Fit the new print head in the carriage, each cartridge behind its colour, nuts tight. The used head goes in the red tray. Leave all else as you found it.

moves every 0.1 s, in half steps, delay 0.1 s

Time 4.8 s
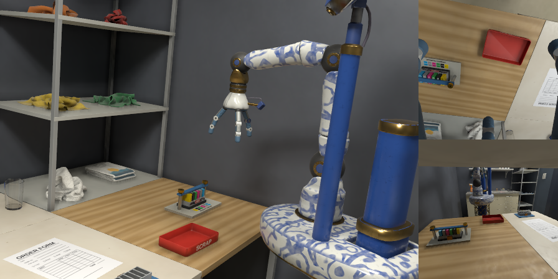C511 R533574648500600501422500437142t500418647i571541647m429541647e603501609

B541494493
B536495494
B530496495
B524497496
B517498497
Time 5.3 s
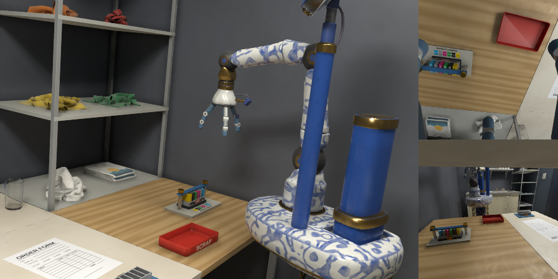C511 R523574669500600500420500439142t500418647i571541647m429541647e592501629

B510499498
hold
hold
hold
hold
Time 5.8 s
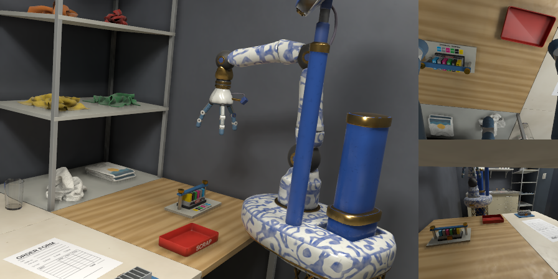C511 R521574672500600501420500440142t500418647i571541647m429541647e591501631

hold
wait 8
R493516510500526500500t500502500i499499500m501499500
R485534519500554500500t500507500i494497500m506497500
R477550528500578500500t500512500i490494500m510494500
R474560533500594500500t500511500i490495500m510495500
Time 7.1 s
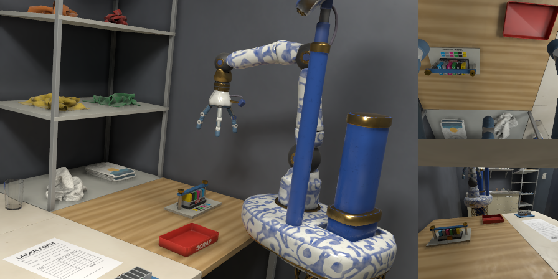C511 R519579675500600500408500462138t500423647i567539647m433539647e587502635

R471564536500602500500t500509500i491495500m509495500
R470566538500604500500t500506500i491495500m509495500
R470564538502604501500t500505500i491494500m509494500
R471564536502604501500t500505500i491494500m509495500
R471564536502602501500t500506500i491495500m509495500
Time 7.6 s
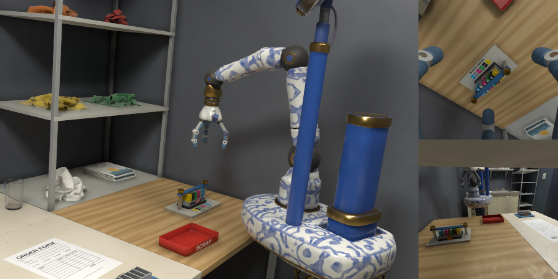C511 R512594684501600500409501542110t500435647i553531647m447531647e577504643

R471566536502602501500t500507500i490495500m509495500
R471564536502604501500t500508500i490495500m510494500
R471564536502604501500t500508500i490494497m510494497
R470564538502604501500t500508500i490494492m510494493
R470566538502604501500t500508499i490494488m510494488
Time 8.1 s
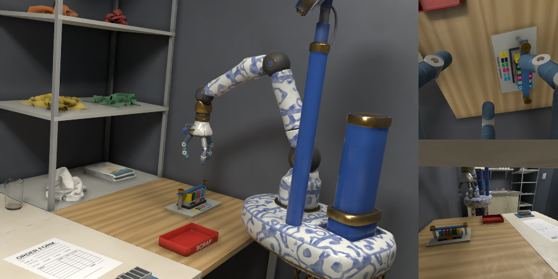C511 R505611693501600500480500598081t500446647i539523646m460523647e563511652

R471564536502604501500t500509498i496498494m504498494
R470564535502604501500t500511493i497498495m503498494
R469564537502604501500t500512490
R470566538502604501500t500505495
R471564536502602501500t500504495
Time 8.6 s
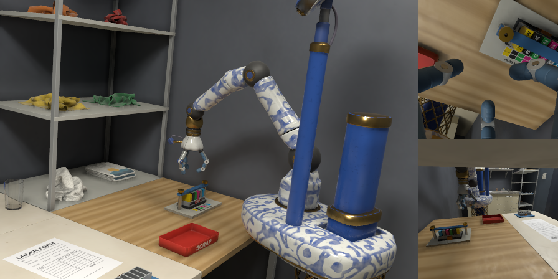C511 R496630704501600500574500567054t500464639i529517635m470517635e545525658

R473560535502598501500t500503499i498499499m503499499
R477550528502580501500t500507499i491495496m509495496
R482536520502558501500t500500499i501500500m500500501
R491518511502532501500t500499498m497501501
Ri505503502
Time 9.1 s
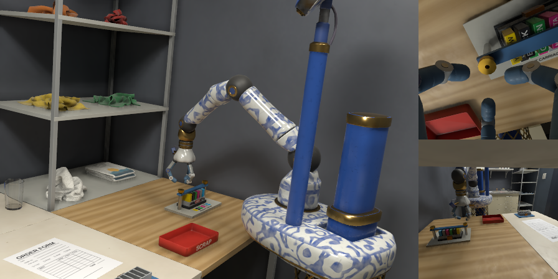C511 R491643711501600500600499506043t500469637i524514633m476514633e536535660

hold
hold
hold
R501512498500526500500t500504498i498499498m503499498
R501526498500550500500t500506498i496498498m505498498
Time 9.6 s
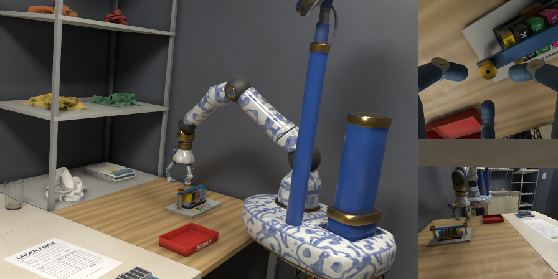C511 R490643711500600500600500499051t500466635i529517635m471516634e534536660

R501534498500560500500t500505498i496498498
R501534498500556500500t500500499m503498498
R501534498500536500500t500508495i487492492m513492492
R501532498t500501500i499499500m501499500
R500518500t500505498i493496497m506496498
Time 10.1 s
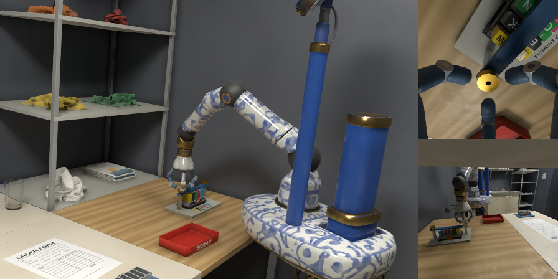C511 R491652711500600500591500458032t500474631i520512630m480511629e530542659

R500506500t500497502i505503503m494503504
Ri504502502
hold
Rt500503501i498499501m502499501
Rt500506500m504498500
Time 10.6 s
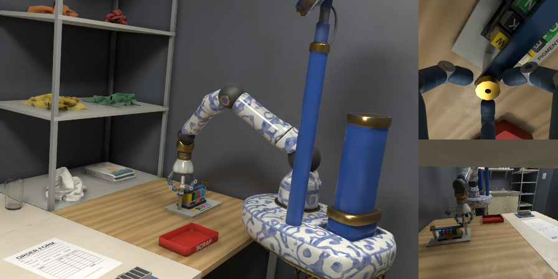C511 R491654711500600500591500458038t500473632i524513632m476513632e530542660

Rt500506500i496498500
Rt500504500i496498500m504498500
Rt500503500i496498500m504498500
Ri496498500m504498500
Rt500501500i496498500m504498500
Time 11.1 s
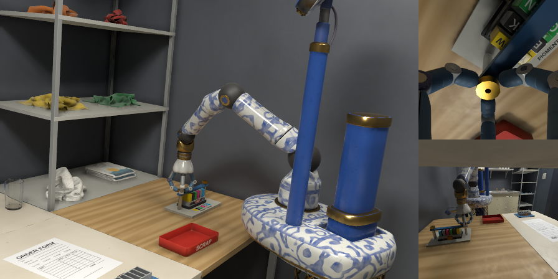C511 R491654711500600500591500458026t500479633i518511632m482510633e530542660

Rt500498500i496497500m500501500
Rt500501499i498499499m503498498
Rt500506497i493496495m508495495
Rt500508496i491495493m511494493
Rt500505497i493496495m509496495
R500498500500496500500t500505497i492495494m509495494
R500498500500472500500
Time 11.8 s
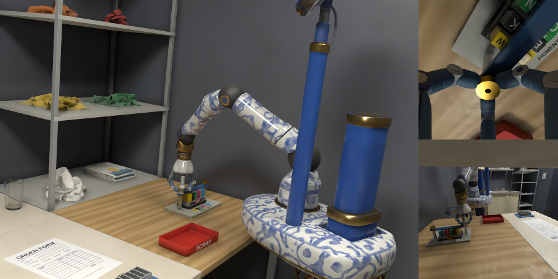C511 R491654711500600500591500458021t500481632i515509632m484509632e530542660

R500498500500444500500
R500498500499428502500i492495495m509496495
R500498500499426502500t500506497i491495494m510496494
R500498500500426500500t500507496i490494493m512496493
R500498500502432501500t500508495i489493492m513495492
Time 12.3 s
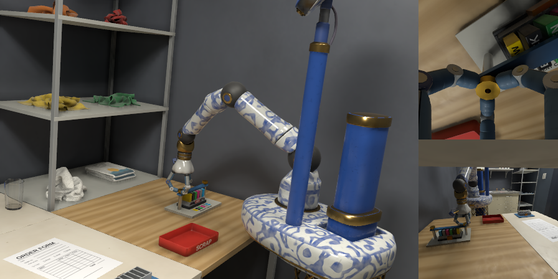C511 R491654711500600500600500510021t500481632i515509632m483508632e533541664

R500498500502456501500i488493492
hold
Rt500505497i492495495m509497495
hold
hold
hold
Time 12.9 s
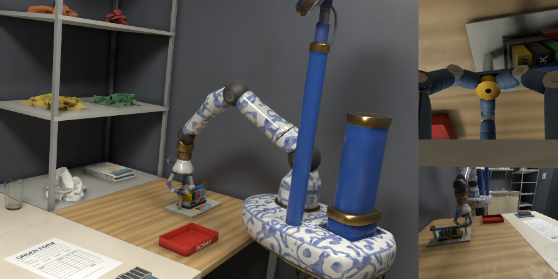C511 R491654711500600501594500535021t500481632i515509632m484509632e534540665

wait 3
R500498500498450499500
R500498500500400500500t500504498i493496496m509498496
R502498501499376502500
R502496501499376502500m509498495
R500498500499376502500t500505497i492495494m510497494
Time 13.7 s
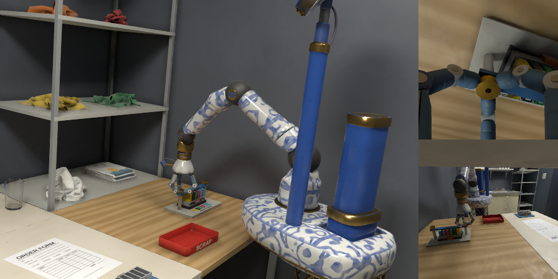C511 R491654711500600500550500586021t500481632i516509632m484509632e538539670

R500498500500376500500i491495494
R500498500500376500500
R500498500499376502500
R500498500499376502500
R500498500500376500500
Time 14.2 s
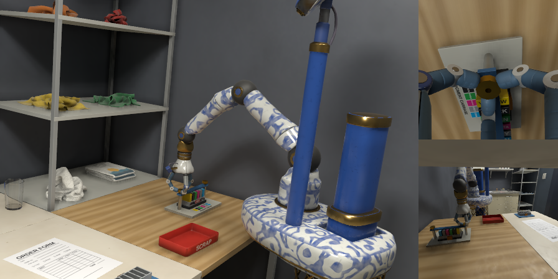C511 R491654711500600500444500583021t500481632i516509632m484509632e544540678

R500498500500376500500
R500498500499376502500
R500496500499376502500
R500496500500376500500e529512533
R501498498500376500500
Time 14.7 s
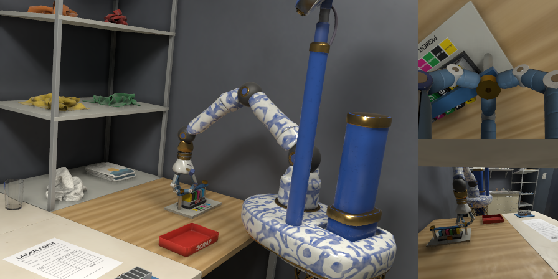C511 R491654711500600500400500497021t500481632i516509632m484509632e549541684

R501498498499376502500
R501496498499376502500
R500496500499376502500
R500498500502376501500
R501496498502376501500
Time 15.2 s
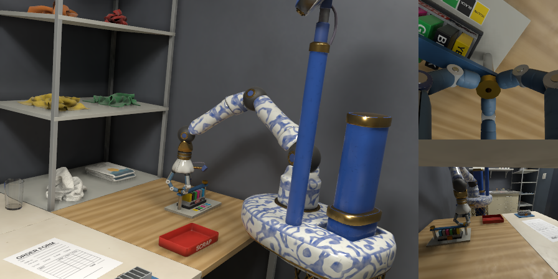C511 R491654711500600499470499405021t500481632i516509632m484509632e556547693

R501496498499376502500
R500498500499384502500
R500496500501426503500
R500496500502472501500i492496495
hold
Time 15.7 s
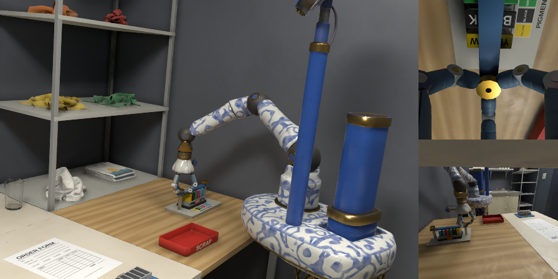C511 R491654711499600500555500416021t500481632i516509632m484509632e560550697

hold
R500496500500504500500t500502499i495497498m505499498
R501498498498514499500t500499500i499500500m500499500
R501498498498554499500i501500500m499500500
R500498500500596500500t500499499i501501499m498501499e490486486
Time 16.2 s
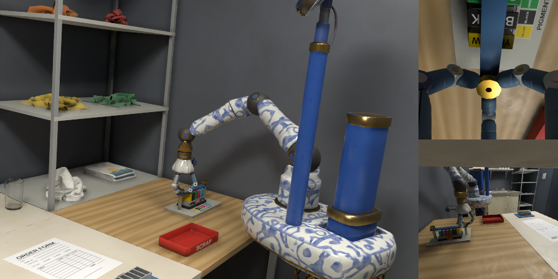C511 R491654711500600500552500414022t500481632i517509633m484510633e560550697

R500498500500618500500t500498499i501502499m498501499
R501500498500622500500t500498500
R500500500499624497500
R500500500499624497500i501500500
R500500500500622500500
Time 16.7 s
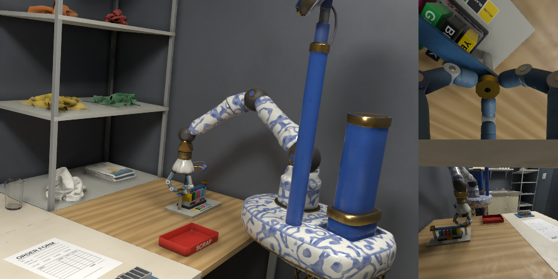C511 R491654711500600500456500410027t500478632i518511632m482511632e555545692

R500498500500622500500
R500498500498622499500m499500500
R500500500499622497500
R500500500501622498500m499500501
R500500500501622498500
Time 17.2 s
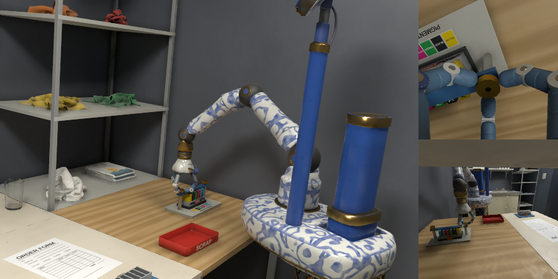C511 R491654711500600500400500499028t500478632i519511632m481511632e549541684

R500498500500622500500
R500498500500622500500e482494476
R503500499500622500500t500500501
R500500500500622500500
R500500500501622498500
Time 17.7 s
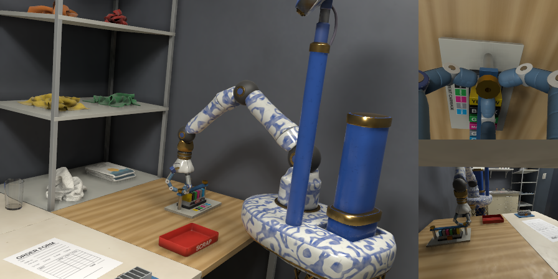C511 R491654711500600500454500589028t500478632i519511632m480511633e544539677

R500500500501622498500
R500500500500622500500
R500498500500622500500
R500500500500622500500
R500500500500622500500
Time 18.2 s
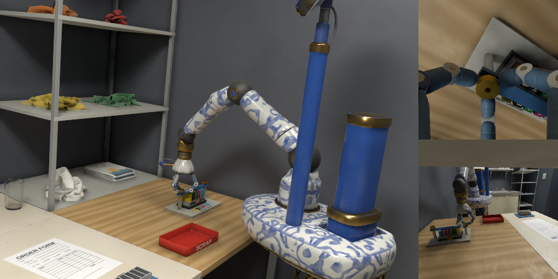C511 R491653711500600500567500574028t500478633i519511632m480511633e536539667

R502500501501622498500
R501500498499614497500
R500500500500574500500
hold
R502498501500504500500
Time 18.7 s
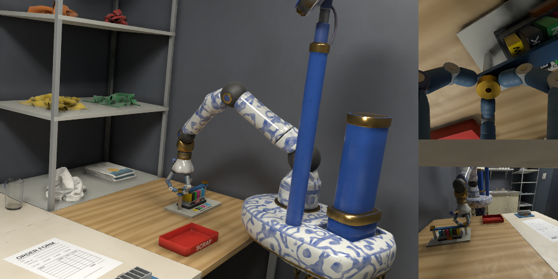C511 R491654711500600500600500497028t500478633i519511632m480511633e532541662

hold
hold
Rt500503500i498499501m503499500
R500500500500498500500t500505500i496498501m505498500
R500500500500494500500t500505500i496498500m505497500
R500500500500484500500t500502500i495497500m500500499
